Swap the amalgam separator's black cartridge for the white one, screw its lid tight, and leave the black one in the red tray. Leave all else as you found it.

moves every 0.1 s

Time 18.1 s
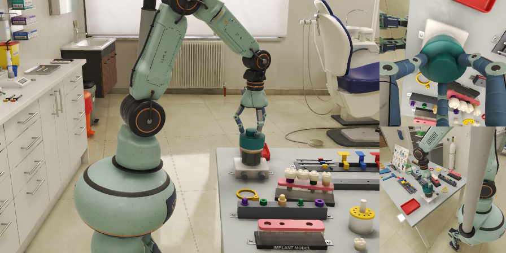C518 R556628624500600500597500476056t500464647i531518646m469518646e493514593

R500500500500495500500t500508500i493496501m507496501
R500500500500482500500t500506498i492496498m508496498
R500500500500472500500t500515493i482489491m519490491
R500500500500462500500t500524488i472483483m530484482
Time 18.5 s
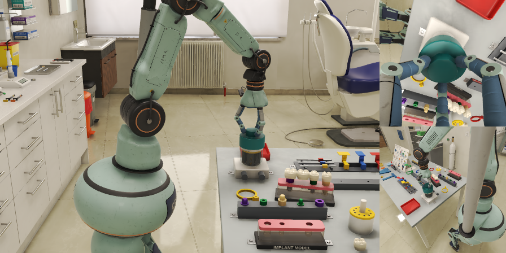C518 R556628624500600500600500495043t500470647i525515646m474515647e493514593

R500500500500454500500t500525488i472482483m531483482
R500499500500452500500t500524489m530484483
R501499500500451500500
R501499500500451501500
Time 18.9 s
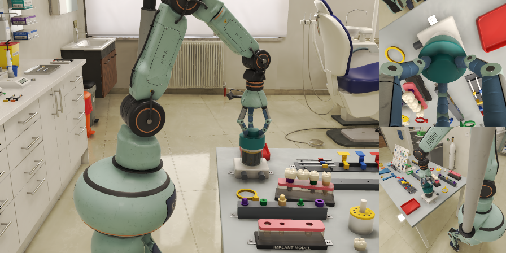C518 R556628624500600500579500561042t500471646i525515646m475514646e493514594

R501499500500450501500
R501499500501450500500
R500499500501450500500
R501499500500450500500
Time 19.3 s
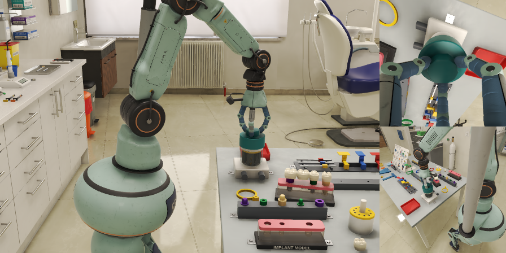C518 R556628624500600500516500599042t500471646i525514646m475515646e493514593

R501499500500451500500
R500499500500450500500
R501499500500450500500
R501499501500450501500
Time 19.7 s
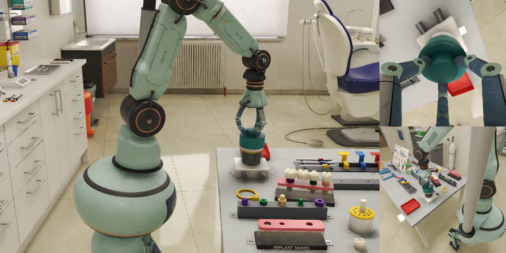C518 R556628624500600500444500583042t500471646i525515646m475515646e493514593

R500499501501450501500
R500499500501450500500
R500499500500451500500
R500499501500455500500i472482483m528482483
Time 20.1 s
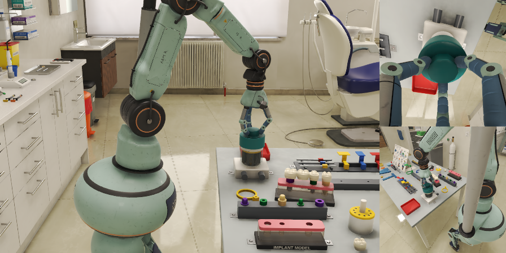C518 R556628624500600500403500524042t500471646i525515646m475515646e493514593

R500499501500460500500
R500498500500469500500
R500496500500479501500
R500497500501489501500
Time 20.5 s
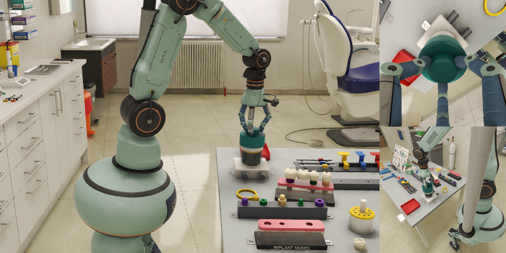C518 R556627624500600500403500476042t500471646i525514646m475515646e492514593

hold
hold
R500494500
R501487501
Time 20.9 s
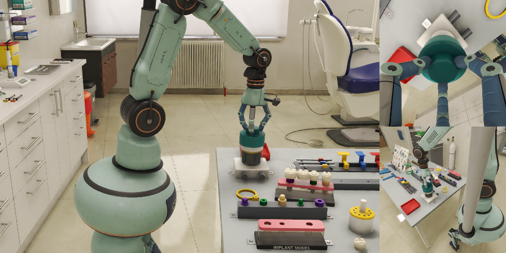C518 R556626624500600500404500474042t500471646i525514646m475515646e492514593

R508481507
R516478516
R525481526
R531487532
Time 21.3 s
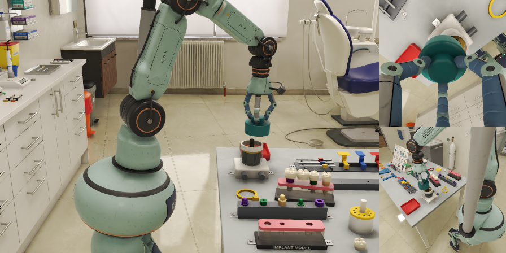C518 R562617631500600500403500474042t500471646i525514646m475515646e494515595

R535493536
R536497536500500499500
R535502536
R535506536
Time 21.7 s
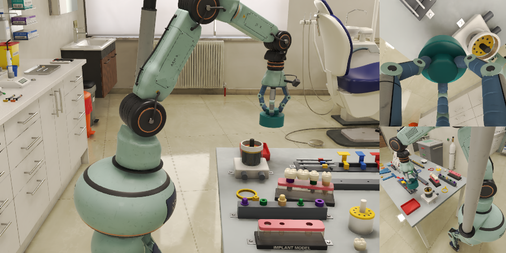C518 R576615644500600500404500474042t500471646i525514646m475515646e508523605

R535510535
R534514535
R532520533
R528527529
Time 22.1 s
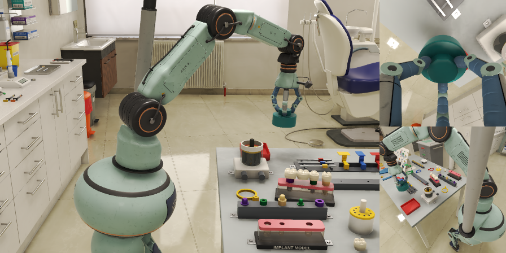C518 R592621661499600500404499474042t500471646i525514646m475515646e522537617

R520534521
R512538512
R505543505
R501547500
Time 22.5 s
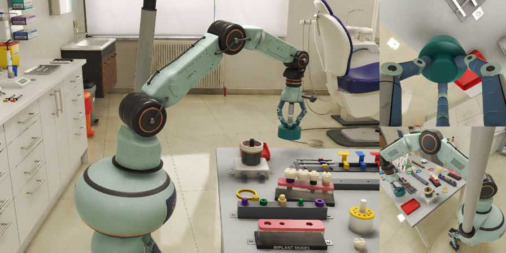C518 R599638668500600500404500474042t500471646i525514646m475515646e530549623

R500543499
R499536500
R499524500
R500514500t500517493i478486488m522486488
